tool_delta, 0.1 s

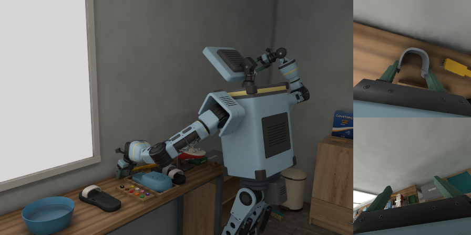R 541 99 2114, -76 49 42, 62 38 68, 110. L -307 722 1652, -31 91 27, 65 0 76, 66. Base. Camera 1544, 0 22 98, 100 -1 0

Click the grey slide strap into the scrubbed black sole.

R500500499 L511496471502497490496
